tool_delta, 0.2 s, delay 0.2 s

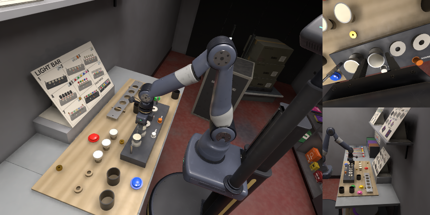R 20 689 652, 0 100 0, 28 0 96, 54. Base. Camera 795, 11 63 77, 99 -17 0

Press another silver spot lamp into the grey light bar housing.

R502498463500500500505 B500500500
